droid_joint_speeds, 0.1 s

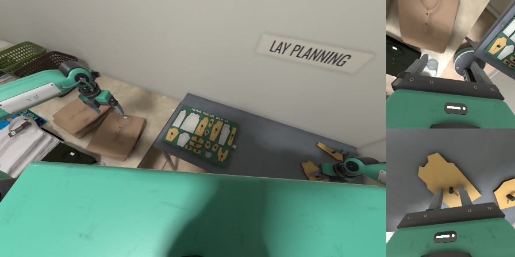R joints 66 93 -116 95 85 -39 19, 305 -651 24, 1 0 -100, -24 -97 0, 40. L joints 69 77 -77 113 -97 85 -144, 486 437 250, 0 0 -100, 0 -100 0, 110. Torso joints 818. Base. Camera 122 4 744, 52 4 -86, 7 -100 0

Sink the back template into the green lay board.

[0.00, 0.00, 0.00, 0.00, 0.00, 0.00, 0.00, 0.63, 0.00, 0.00, 0.00, 0.00, 0.00, 0.00, 0.00, 0.00, 0.000, 0.000, 0.000, 0.00]
